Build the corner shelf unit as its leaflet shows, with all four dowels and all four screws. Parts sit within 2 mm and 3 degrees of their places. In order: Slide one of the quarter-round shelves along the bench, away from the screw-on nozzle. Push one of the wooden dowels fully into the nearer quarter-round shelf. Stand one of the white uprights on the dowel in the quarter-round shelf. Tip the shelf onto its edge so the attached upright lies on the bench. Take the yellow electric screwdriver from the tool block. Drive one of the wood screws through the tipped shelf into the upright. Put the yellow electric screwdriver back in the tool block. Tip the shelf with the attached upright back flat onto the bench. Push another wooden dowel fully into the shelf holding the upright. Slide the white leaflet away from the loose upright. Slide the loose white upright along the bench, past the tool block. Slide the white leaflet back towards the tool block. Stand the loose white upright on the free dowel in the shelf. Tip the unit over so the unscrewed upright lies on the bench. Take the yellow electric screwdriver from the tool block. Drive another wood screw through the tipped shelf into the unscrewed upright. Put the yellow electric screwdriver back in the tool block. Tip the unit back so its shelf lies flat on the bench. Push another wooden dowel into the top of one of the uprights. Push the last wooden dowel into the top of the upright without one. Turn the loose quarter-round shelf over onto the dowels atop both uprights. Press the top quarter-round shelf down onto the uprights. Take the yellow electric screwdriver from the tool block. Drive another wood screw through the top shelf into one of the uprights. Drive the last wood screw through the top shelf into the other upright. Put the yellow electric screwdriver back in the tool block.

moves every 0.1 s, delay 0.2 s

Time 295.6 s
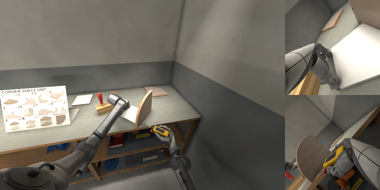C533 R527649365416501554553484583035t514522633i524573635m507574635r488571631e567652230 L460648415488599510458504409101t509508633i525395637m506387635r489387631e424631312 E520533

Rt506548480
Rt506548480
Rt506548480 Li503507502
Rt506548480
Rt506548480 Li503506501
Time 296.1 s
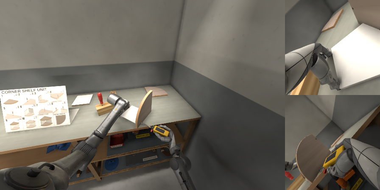C533 R527649365416501554553484583035t514522633i524573635m507574635r488571631e568652230 L460648415488599510458504409100t509508633i525395637m506387635r489387631e424631312 E520533

Rt506548480 Li503505501
Rt506548480 Li503504501
Rt506548480 Li503503501
Rt506548480
Rt506548480
Rt506548480 Li502503500
Rt506548480 Li503502500
Rt506548480 Li503501500
Rt506548480 Li503502501
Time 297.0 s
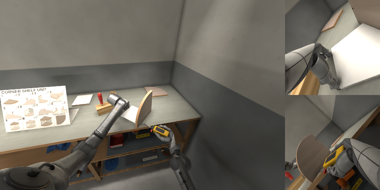C533 R527649365416501554553484583035t514522633i524573635m507574635r488571631e567652230 L460648415488599510458504409101t509508633i525394636m506387635r489387631e424631312 E520533

Rt506548480 Li502504501
Rt506548480 Li502503501
Rt506548480
Rt506548480 Li503502500
Rt506548480
Rt506548480
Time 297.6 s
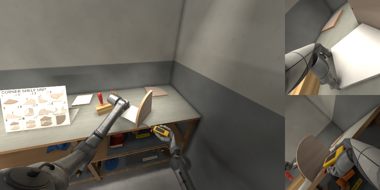C533 R527649365416501554554484583035t514522633i524573635m507574635r488571631e567652230 L460648415488599510458504409101t509507633i524392636m506387635r489387631e424631312 E520533

Rt506548480 Li503504501
Rt506548480 Li503506502
Rt506548480 Li503507502
Rt506548480 Li503506501
R491499503t506548480 Li503504501
R491499504t506548480
R490499504t506548480 Li503505501
Rt506548480 Li503504501
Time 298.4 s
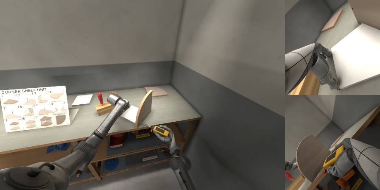C533 R527649365416501554554484583035t514522633i524573635m507574635r488571631e567652230 L460648415488599510458504409101t509508633i524394636m506387635r489387631e424631312 E520533

Rt506548480
Rt506548480 Li503504501
Rt506548480
Rt506548480
R490499504498501501500t506548480
Rt506548480
Rt506548480
